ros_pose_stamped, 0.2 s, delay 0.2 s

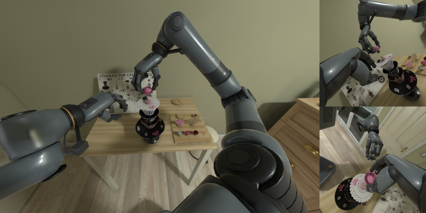R 475 -225 1085, 0 4 -100, 12 99 4, 40, tips 16 19 123, 26 75 125, 6 76 124, -13 42 57. L 451 -93 1040, 29 -50 -82, -39 72 -58, 19, tips 17 -29 123, 25 -65 124, 6 -65 124, -13 -40 67. Base. Head -34 39. Camera 121 -48 1302, 65 -44 -62, -56 -83 0
right_pose: {position: {x: 0.4747, y: -0.2247, z: 1.0849}, orientation: {x: -0.059, y: -0.998, z: -0.018, w: 0.000}}
right_gripper: {position: 0.0401}
right_thumb: {thumb_x: 0.0163, thumb_y: 0.0186, thumb_z: 0.1234}
right_index: {index_x: 0.0261, index_y: 0.0748, index_z: 0.1248}
right_middle: {middle_x: 0.0056, middle_y: 0.0756, middle_z: 0.1245}
right_ring: {ring_x: -0.0135, ring_y: 0.0420, ring_z: 0.0568}
left_pose: {position: {x: 0.4507, y: -0.0935, z: 1.0404}, orientation: {x: -0.237, y: 0.923, z: -0.292, w: 0.083}}
left_gripper: {position: 0.0193}
left_thumb: {thumb_x: 0.0167, thumb_y: -0.0292, thumb_z: 0.1232}
left_index: {index_x: 0.0252, index_y: -0.0649, index_z: 0.1241}
left_middle: {middle_x: 0.0056, middle_y: -0.0651, middle_z: 0.1244}
left_ring: {ring_x: -0.0131, ring_y: -0.0401, ring_z: 0.0666}
base: {forward: 0.0000, left: 0.0000, turn_left: 0.000}
head: {pan: -0.592, tilt: 0.673}

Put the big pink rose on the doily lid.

right_pose: {position: {x: 0.4771, y: -0.2258, z: 1.0818}, orientation: {x: -0.058, y: -0.998, z: -0.029, w: 0.001}}
right_gripper: {position: 0.0251}
right_thumb: {thumb_x: 0.0182, thumb_y: 0.0334, thumb_z: 0.1209}
right_index: {index_x: 0.0252, index_y: 0.0666, index_z: 0.1236}
right_middle: {middle_x: 0.0056, middle_y: 0.0678, middle_z: 0.1225}
right_ring: {ring_x: -0.0133, ring_y: 0.0417, ring_z: 0.0569}
left_pose: {position: {x: 0.4510, y: -0.0935, z: 1.0404}, orientation: {x: -0.237, y: 0.923, z: -0.292, w: 0.083}}
left_gripper: {position: 0.0189}
left_thumb: {thumb_x: 0.0167, thumb_y: -0.0291, thumb_z: 0.1232}
left_index: {index_x: 0.0250, index_y: -0.0650, index_z: 0.1241}
left_ring: {ring_x: -0.0131, ring_y: -0.0401, ring_z: 0.0667}
